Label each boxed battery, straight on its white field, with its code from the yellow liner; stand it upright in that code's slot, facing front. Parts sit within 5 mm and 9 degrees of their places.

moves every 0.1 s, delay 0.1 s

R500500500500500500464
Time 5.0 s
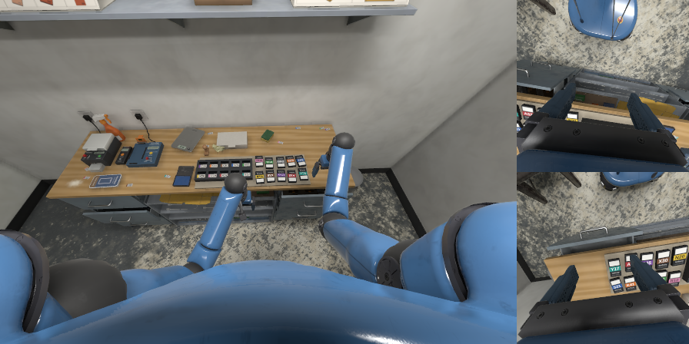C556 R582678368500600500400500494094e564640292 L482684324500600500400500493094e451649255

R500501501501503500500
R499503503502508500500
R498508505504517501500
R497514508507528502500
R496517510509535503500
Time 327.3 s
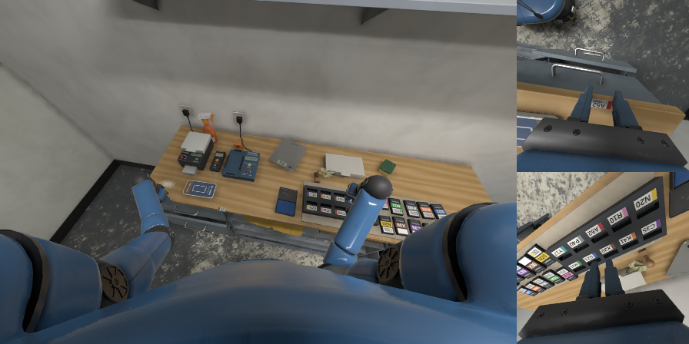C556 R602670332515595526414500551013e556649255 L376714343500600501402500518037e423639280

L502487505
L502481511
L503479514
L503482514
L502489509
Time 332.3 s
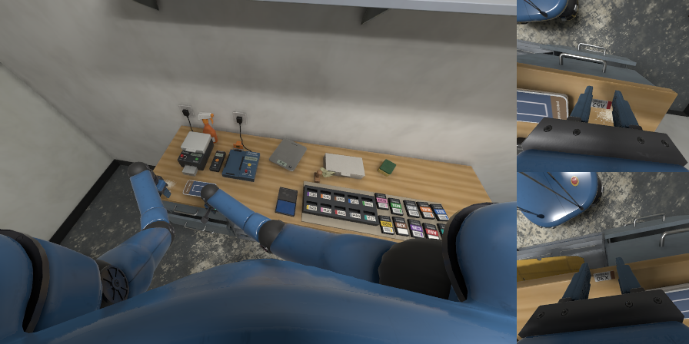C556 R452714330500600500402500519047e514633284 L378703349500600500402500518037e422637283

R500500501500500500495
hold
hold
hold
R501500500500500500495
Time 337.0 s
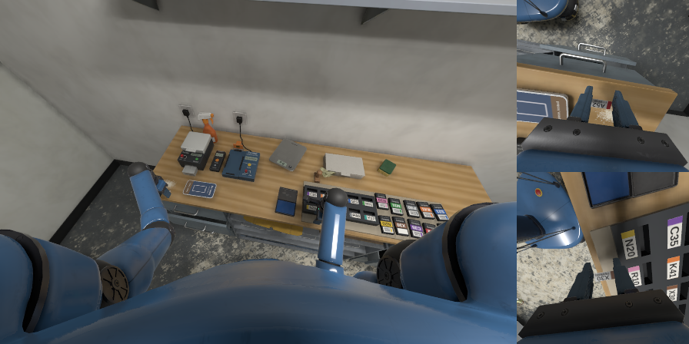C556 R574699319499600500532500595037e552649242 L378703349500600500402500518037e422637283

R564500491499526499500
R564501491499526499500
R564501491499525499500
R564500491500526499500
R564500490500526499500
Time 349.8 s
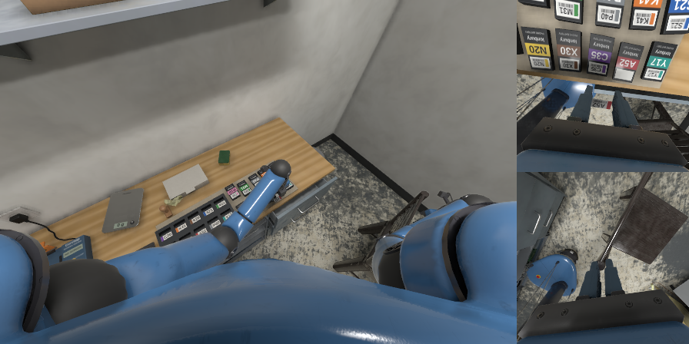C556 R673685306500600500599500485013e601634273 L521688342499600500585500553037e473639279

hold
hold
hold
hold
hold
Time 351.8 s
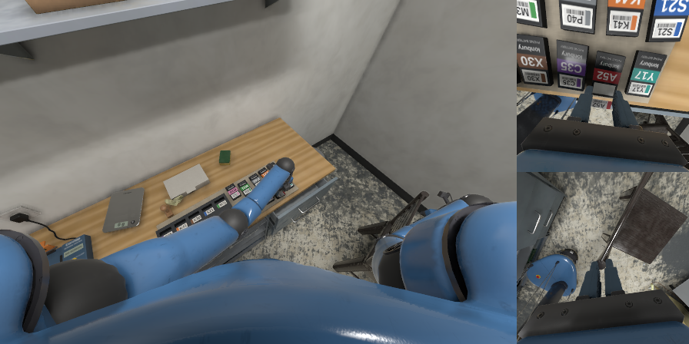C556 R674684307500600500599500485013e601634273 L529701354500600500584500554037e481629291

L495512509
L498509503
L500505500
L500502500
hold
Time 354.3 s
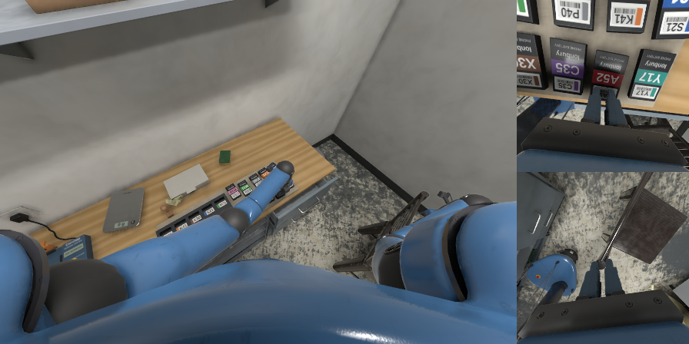C556 R674684307500600500599500485013e601634273 L529705354500600500585500553013e482629292

hold
L500501500
L500503500
L500504500
L500504500
L499504500
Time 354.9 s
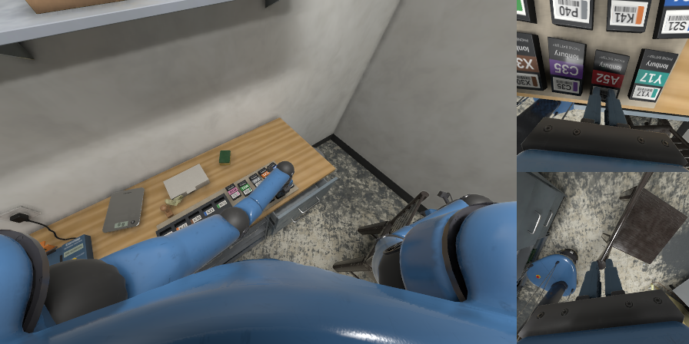C556 R674684307500600500599500485013e601634273 L529707354500600500585500553013e482628292

L499504500
hold
hold
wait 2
L499501500
L499498500
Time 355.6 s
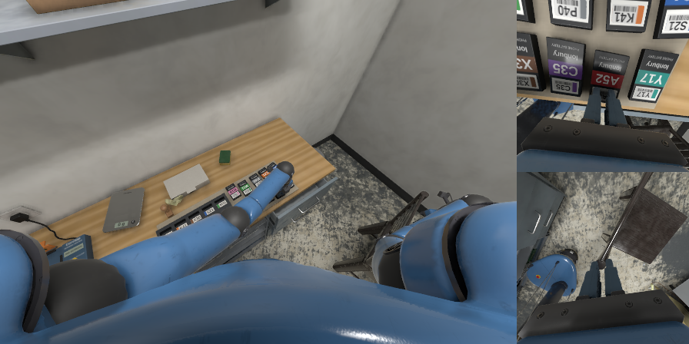C556 R674684307500600501599500485013e601634274 L529707354500600500585500553013e483628293

L499493500
L500487499
L500483499
L500483499
L500489500
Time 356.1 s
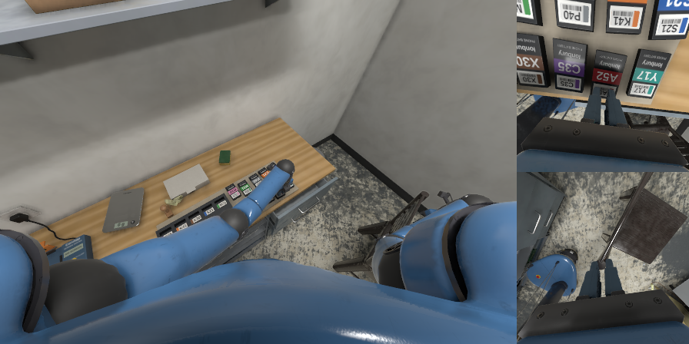C556 R674684306500600500599500485013e601634273 L529702354500600500585500553013e482629291

hold
hold
hold
hold
R500495500e500495500 L500495499e500495500
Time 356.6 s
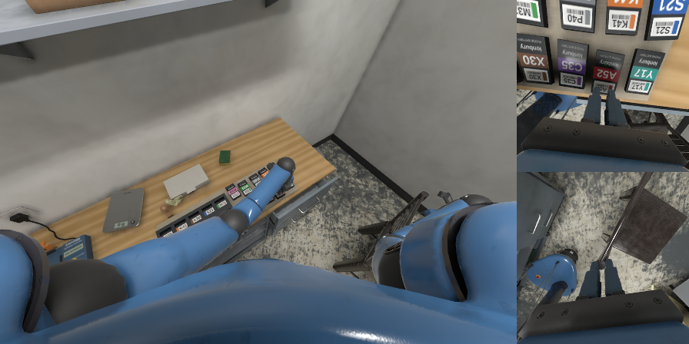C556 R674684306500600500599500485013e601634273 L529699354500600500585500553013e481630290

R500487500e500487500 L500487499e500487500
R500479500e500481500 L500480500e500481500
R499475499e500479500 L499475500e500480500
R499475499e500479500 L499475500e500480499
R500477500e500479500 L499477499e500480500
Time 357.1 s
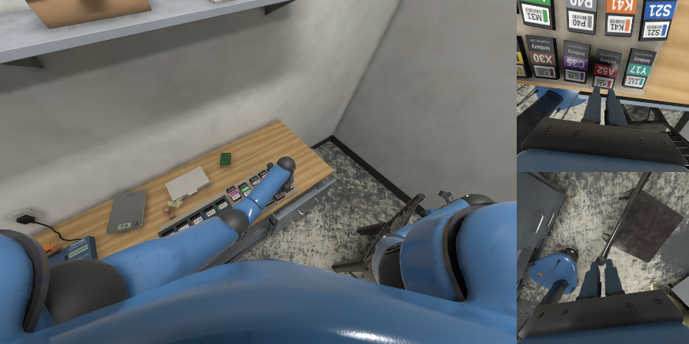C556 R674683307500600500599500485013e601634273 L529698354500600500585500553013e481630290

R500480500e500479500 L500480500e500479500
R500481500e500479500 L500481500e501479500
R500486500e499480500 L500485500e501479501
R500493500e500488500 L500493500e501487501
hold
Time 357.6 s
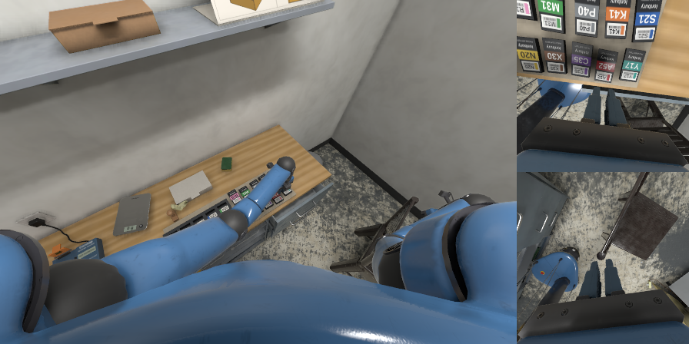C556 R674684307500600500599500485013e601634274 L529699354500600500585500553013e481630290

hold
hold
hold
hold
B501497506
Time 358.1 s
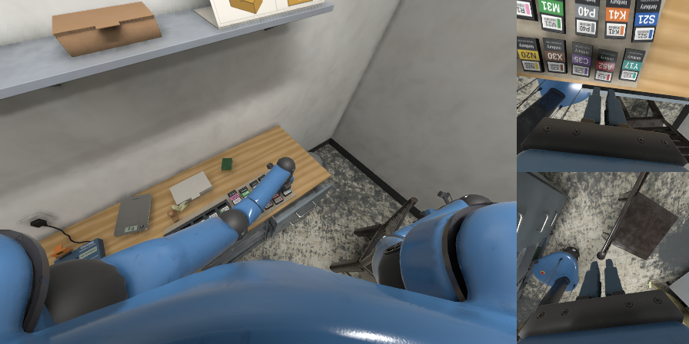C556 R674685307500600500599500485013e601634273 L529699354500600500585500553013e481630291

B502492519
B503485534
B505480547
B506476557
B507473564
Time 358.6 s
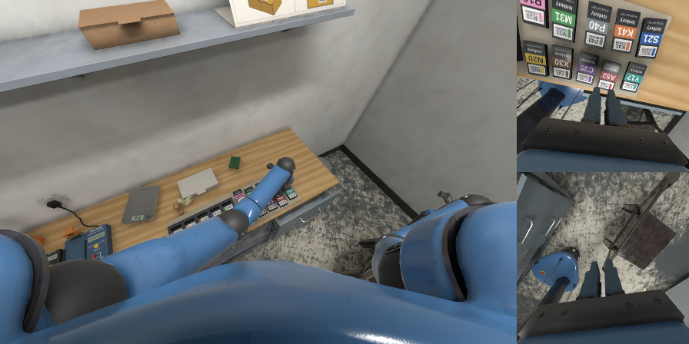C556 R674684307500600501599500485013e602634274 L530699354501600500585500553013e482630291

B507471569
B508471571
B508472570
B507474565
B506477557
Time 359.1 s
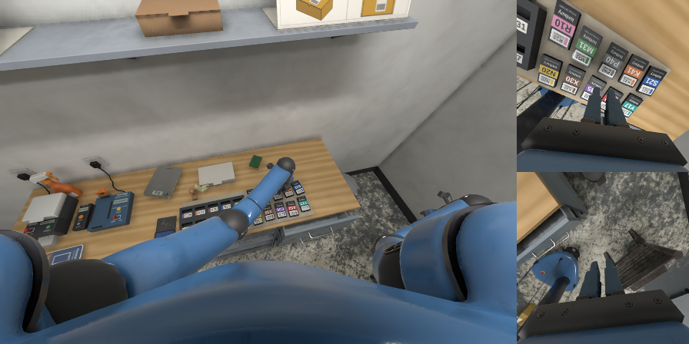C556 R674685307500600500599500485013e601634271 L529699354500600500585500553013e481630291

B505481547
B504486535
B502492521
hold
hold
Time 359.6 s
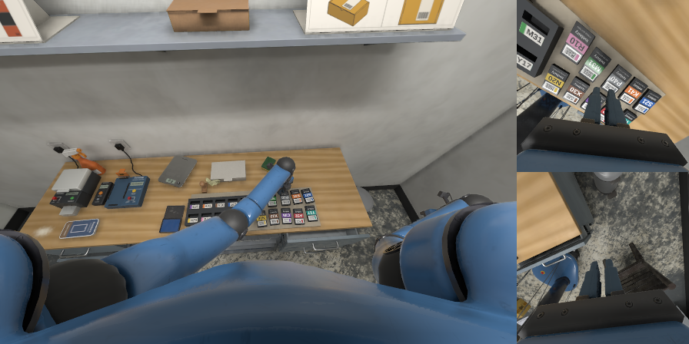C556 R673685306500600500599500485013e600634273 L529699354500600500585500553013e481630290

hold
hold
hold
hold
R494503502500494500540 L498499499500494498516
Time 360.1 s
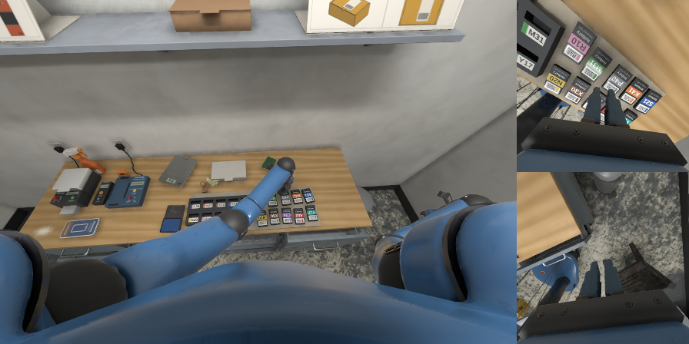C556 R674684307500600500599500485013e601634274 L529699354500600500585500553013e482630291

R484504504500487500540 L493496495500487496500
R470507508500477500540 L487493491499477493500
R458511511500468500540 L483491489498468491500
R451514512500462500537 L480490487496463489500
R450515513500459500500 L480489487494461488500
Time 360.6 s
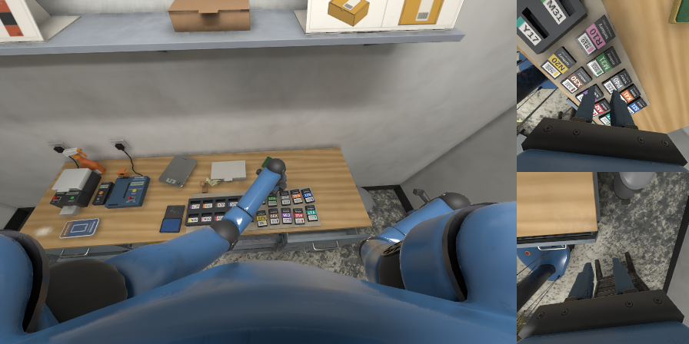C556 R662688310500600500598500519035e591639272 L524697351510599500562493578029e473636284

R450515514500459500500 L480489486492460488500
R450516514500459500500 L481489486490460488500
R450516514500459500500 L481489487489461488500
R450515514500458501500 L481488487487462488500
R450515514500458501500 L480488486485463487500
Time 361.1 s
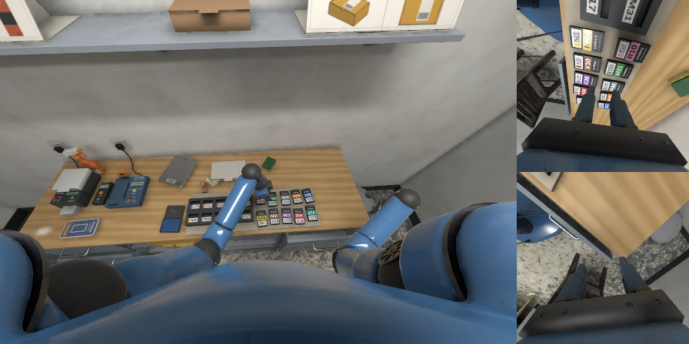C556 R631698318501600500549500587058e572647267 L513690342535594502483504598029e460645271

R450516514500459500500 L480489486483463487500
R450516514500459500500 L480489486481464488500
R450515514500459501500 L480488487480465488500
R450515514501459501500 L481487487479466487500
R450515513501459501500 L481488487477467487500
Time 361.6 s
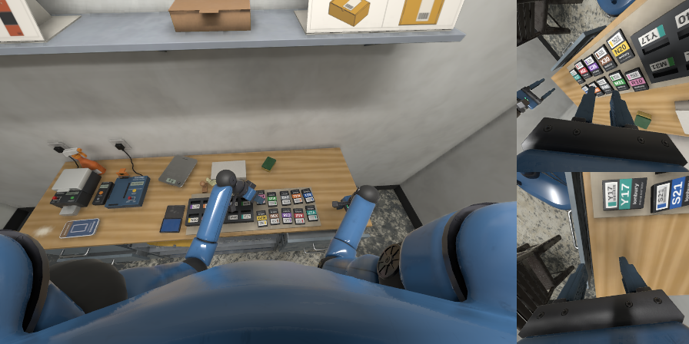C556 R603706326501600500471501596058e560649260 L502683335555583503431543558029e451648258

R450515514500459501500 L481488487476469488500
R450516514500459501500 L482489488478473489500
R450516514500459501500 L487492491483481491500
R450515514500459500500 L492495495489488494500
R452515514500460500500 L497498498494494497500
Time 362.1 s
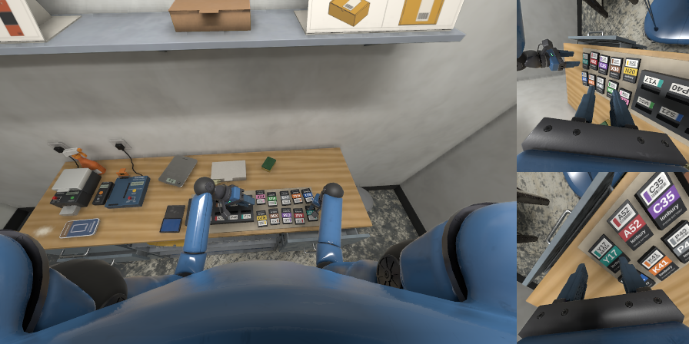C556 R575715333501600499411501546058e556649256 L493677329570571504429570500029e448649248

R457514513500464501500
R468509510500474501500
R480505507501484501500 L500500500
R491502503501492501500
hold
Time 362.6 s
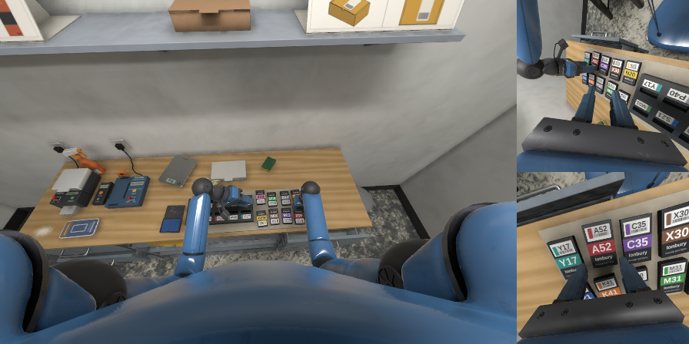C556 R557720338501600500400501498058e555649259 L492677328571570504430571495029e448649247

R501500500
hold
R500500500
R500502499
R500504496
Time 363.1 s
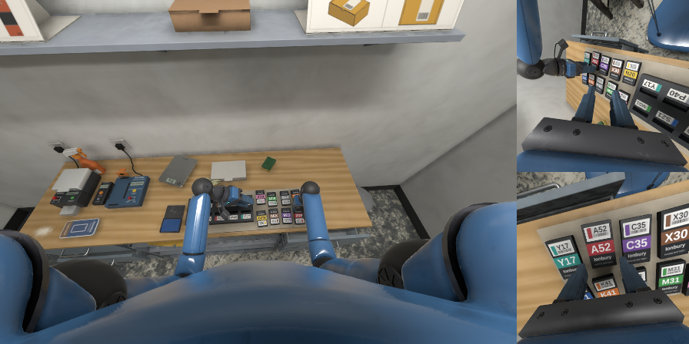C556 R557721338500600500400500496058e555649259 L492677328571571504430571495029e447649247

R501508492
R501511490
R501511492
R500508497
R500505499
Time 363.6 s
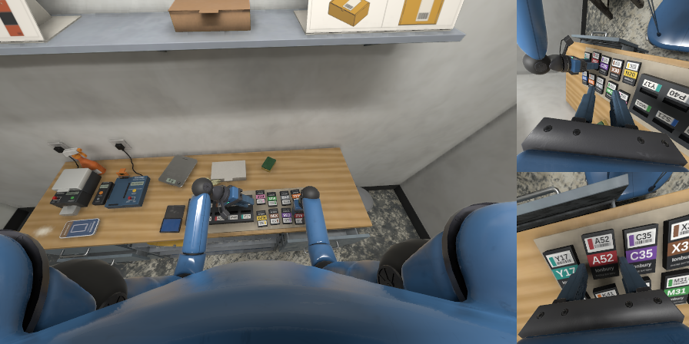C556 R557726335500600500400500496058e555649257 L492677328571571504430571495029e448649247

R500503500
hold
hold
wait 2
R500501500
R500503500
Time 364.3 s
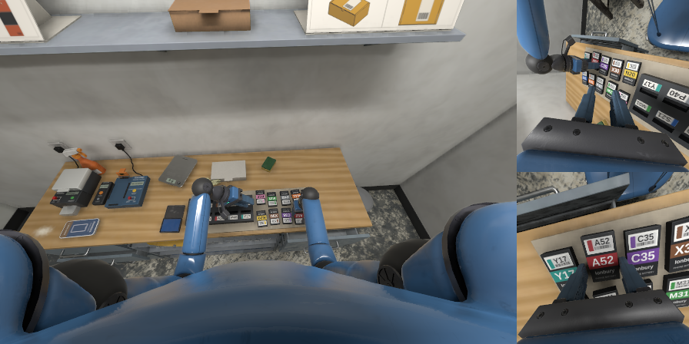C556 R557727334500600500400500496058e555649257 L492677328571571504430571495029e448649247

R500504500
R500504500
R500503500
R500502500500500500496
R500501500
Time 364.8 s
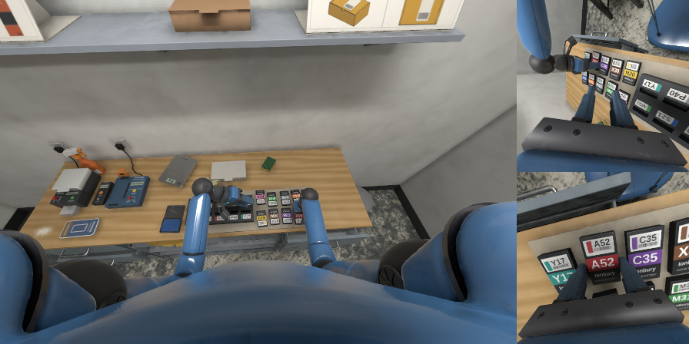C556 R557729334500600500400500496058e555649257 L492677328571571504430571495029e448649247

hold
R500500500
hold
R500500500500500500496
hold
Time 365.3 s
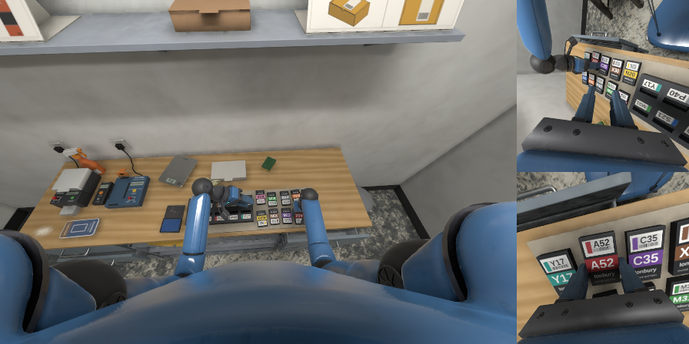C556 R557729334500600500400500496054e555649257 L492677328571571504430571495029e448649247

R500500500500500500496
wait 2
R500499500
R500495500
R500489500
R499480499500501500500
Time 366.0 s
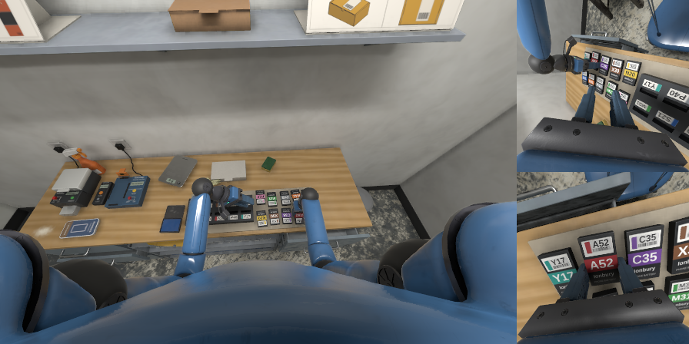C556 R557728334500600500400500496051e555649257 L492677328571571504430571495029e447649247

R497472499500503501500
R489470498499509505500
R479471498498517509500
R471476498497523512500
R467481497495527514500
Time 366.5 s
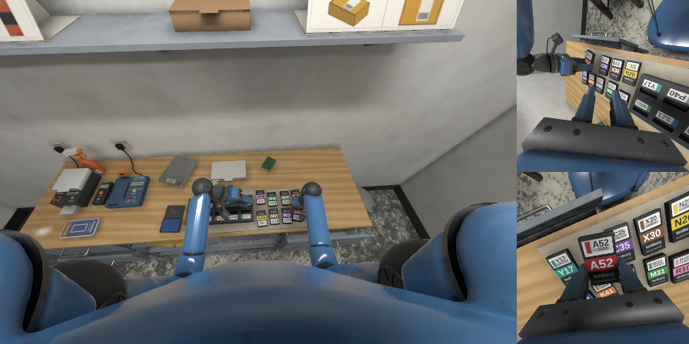C556 R551713334491600499402491515051e555649254 L492677328571571504430571495029e448649247

R465484496493528514500
R465484496492528515500
R465484497491528515500
R465484497489527514500
R465483496487526514500
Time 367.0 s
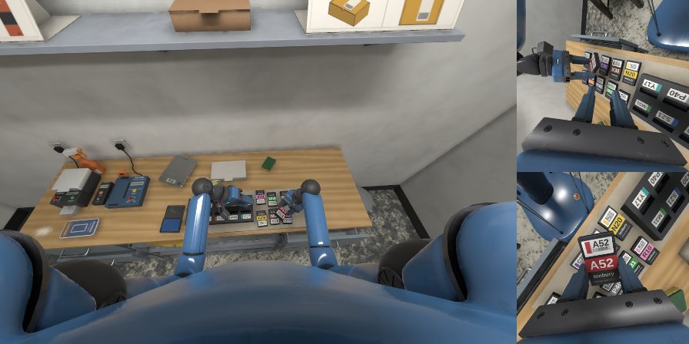C556 R531704332464593497429474565051e555649253 L492677328571571504430571495029e448649247

R465483496486526514500
R466483497485526514500
R466483497484524514500
R467484496483522514500
R471485497484520512500
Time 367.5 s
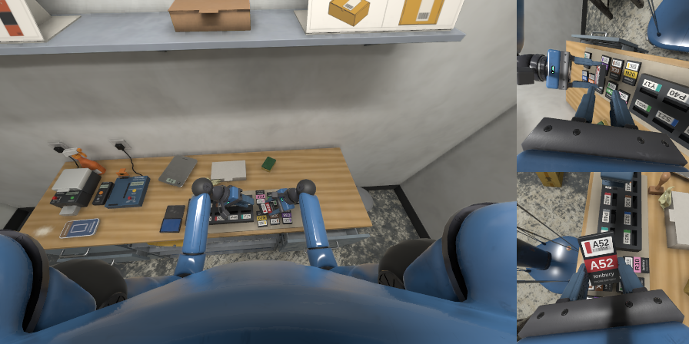C556 R512695330439579496474485595051e555649253 L492677328571571504430571495029e448649247

R479489498488514509500
R487493499492508506500
R494497499496504503500
hold
R500499500
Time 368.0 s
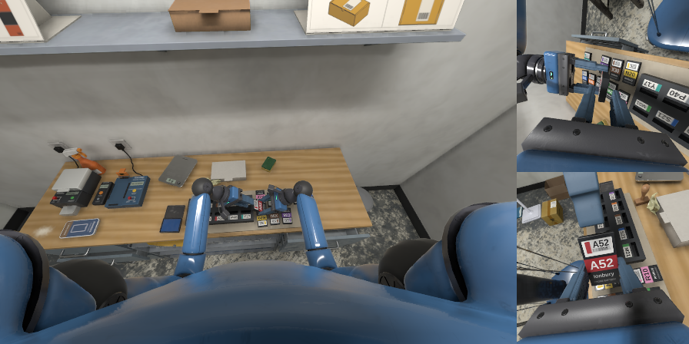C556 R504691329429571496494500600051e555649252 L492677328571571504430571495029e448649247

hold
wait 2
L503502500
L506506500
L511511500
L516515500
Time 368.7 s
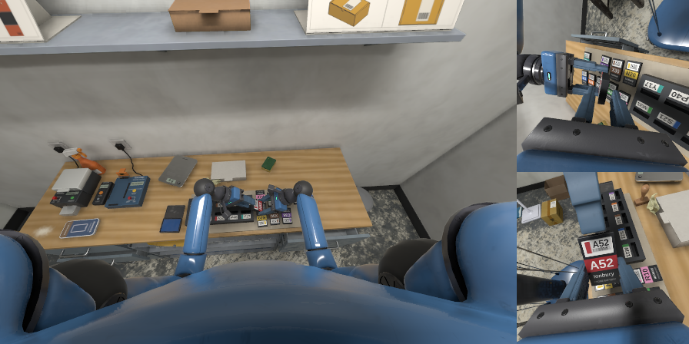C556 R504691329430571496494500600051e555649252 L494679328571571504430571495029e448649247

L518517500
L517517501
L512513501
L507508500
L504503500
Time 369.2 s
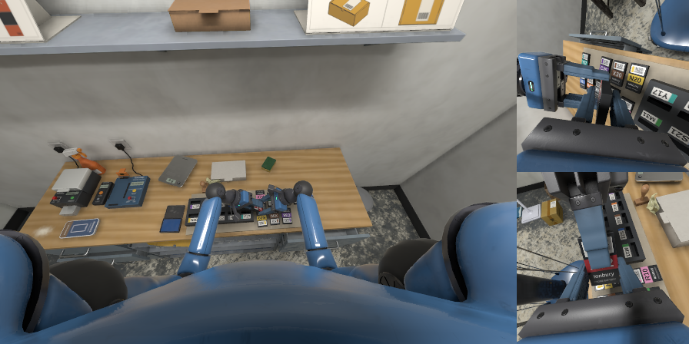C556 R504691329430571496494500600051e555649252 L502687329571571504430571495029e448649247

hold
hold
L500499500500500500496
hold
hold
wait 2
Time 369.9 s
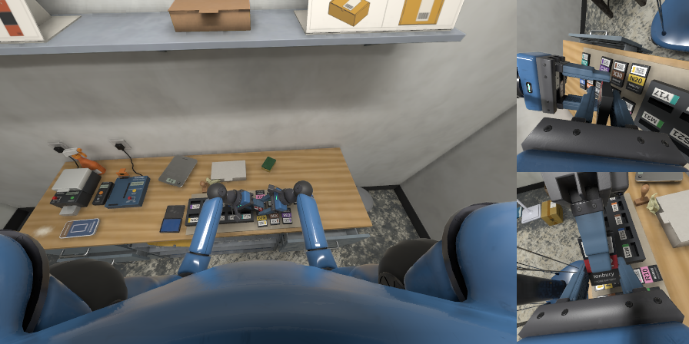C556 R504691329430571496494500600051e555649252 L503688329571571504430571495025e448649247

L499500500500500500496
hold
L500500500500500500496
hold
L501500499500500500496
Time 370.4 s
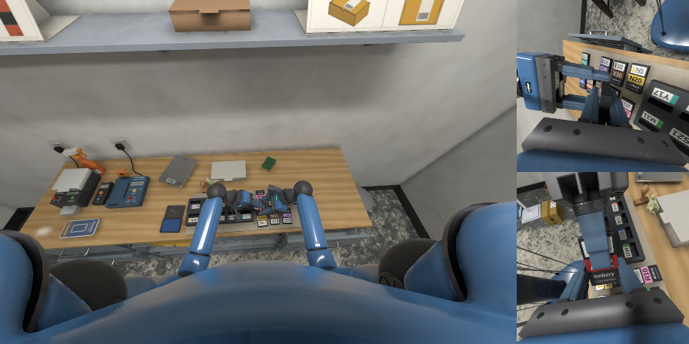C556 R504691329430571496494500600051e555649252 L503688329571571504430571495018e448649248

hold
hold
hold
L500500500
hold
hold
R500500500500500500510
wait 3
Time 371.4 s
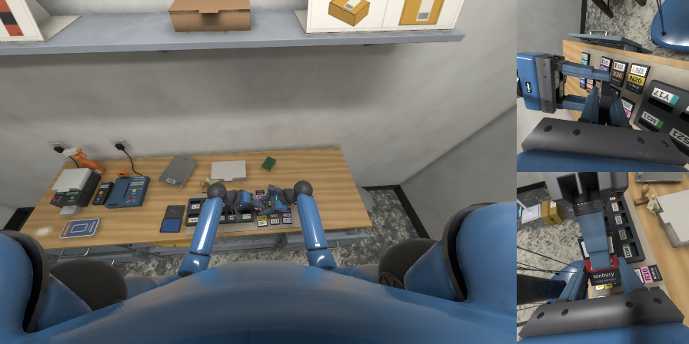C556 R504691329430571496494500600060e555649252 L503688329571571504430571495018e448649247

L500499500
hold
R502497500
R507492500
R515488501501498499497 L497497500501501501500
R525486502504495497500 L492493499
R528494503510489493500 L484492500505505504500
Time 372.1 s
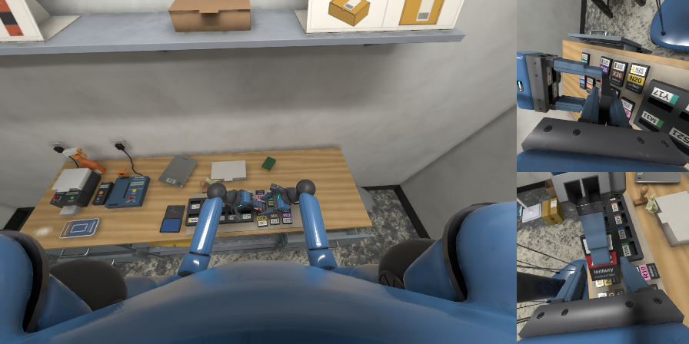C556 R507688329430571495493499600061e555649252 L502687329570571504429570496018e448649248

R524511503516482489500 L475496501511513509500
R520523503518477487500 L470500501515519513500
R519527503518475485500 L468502502516522515500
R519527503517474485500 L467503503516524516500
R519526503515473485500 L466502503515526516500
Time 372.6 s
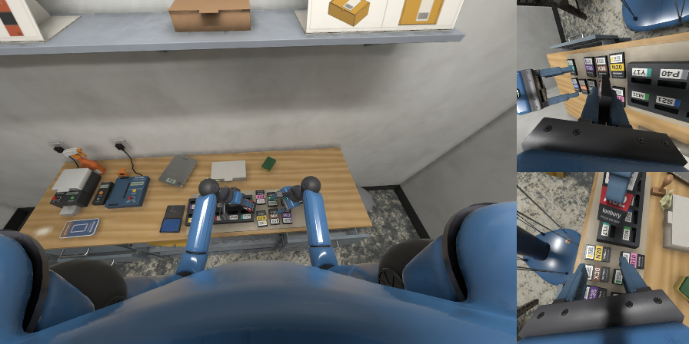C556 R520694331447585496457477587058e555649254 L489686329557582503421554529018e448649248

R519526504514472485500 L466502502513527516500
R519526504512472485500 L467502502512527516500
R520525504510471485500 L467502502510527516500
R519524503509470485500 L466501502508528516500
R519524503507471486500 L466501502507529516500
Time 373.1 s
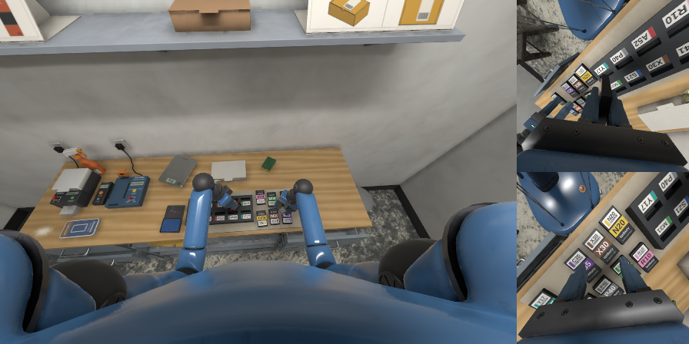C556 R530707333472596497417477550058e555649255 L472687330535594502434523572018e448649251

R518523503505472486500 L466501502505529515500
R515519503503476488500 L467504502503528515500
R510512502502484492500 L470511502502527516500
R506506501501491495500 L478520501501520514500
L490529500500510510500
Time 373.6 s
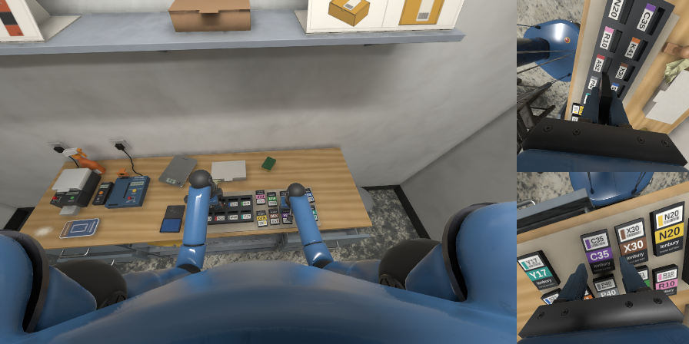C556 R540720335498600500400498499058e554649257 L452690331504600500484501599018e448649253

L498534500500503507500
R500500500 L500533500500500506500
L500527500500500505500
L501518500500500503500
L501509500
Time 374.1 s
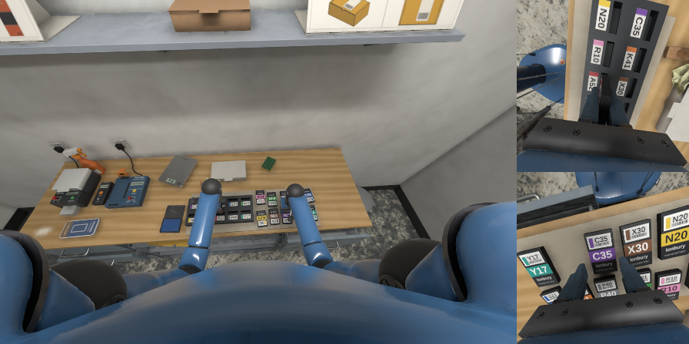C556 R540720335500600500400500496058e554649257 L449707331489599499493500600018e448649252

hold
L500500499
hold
hold
hold
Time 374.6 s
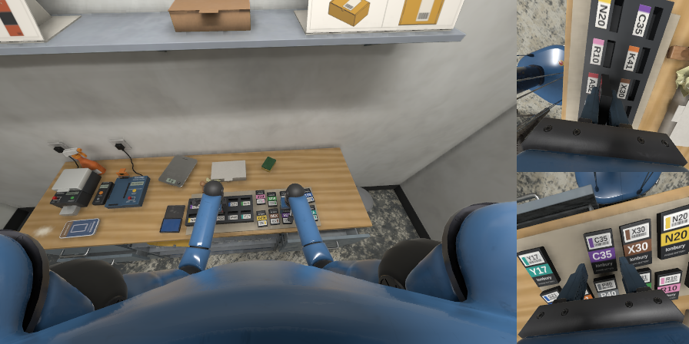C556 R540720335500600500400500496058e554649257 L449709331488599499492500600018e448649252

R500502499 L500502501
R500505499 L500505501
R500509500 L501506501
R499512500 L501505501
R499511500 L502503501
R500508500 L503502500
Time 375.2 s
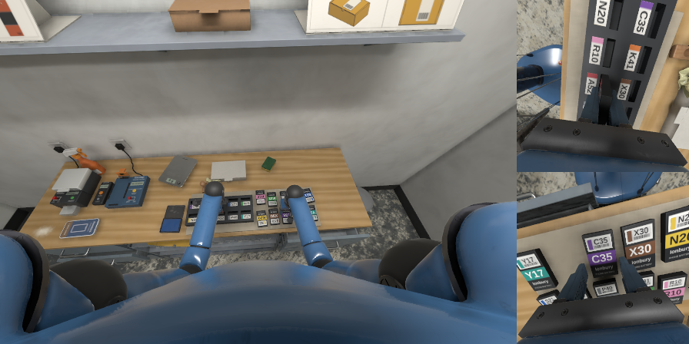C556 R540724335500600500400500496058e554649258 L450712332488599499492500600018e448649253

R500505500 L503501500
R500503499 L503500500500499498500
L500501500500499495500
L498503500501500492500
L498503499501500493500
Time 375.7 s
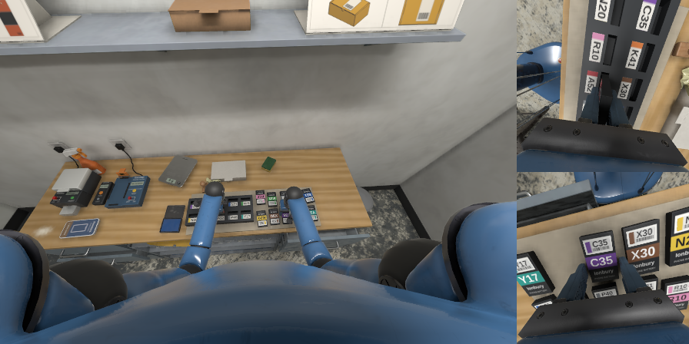C556 R540727335500600500400500496058e554649258 L451713332491600499491500600018e448649253

L499501500501500495500
L499500500
L500500500
hold
hold
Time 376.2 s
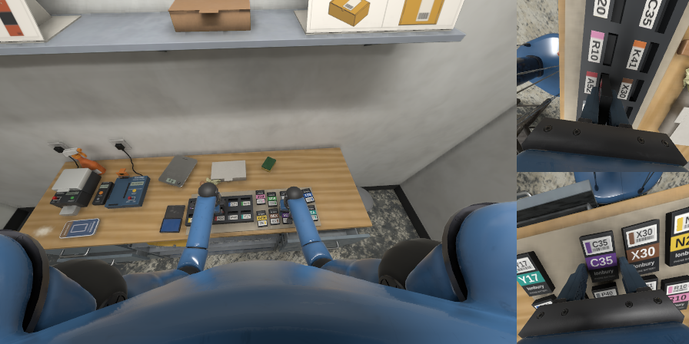C556 R540727335500600500400500496058e554649258 L450714332500600500492500600018e448649252

R500501500 L499502500
R500502500 L498504499
R500503500 L498506500
R500504500 L499508500
R500504499 L500507500
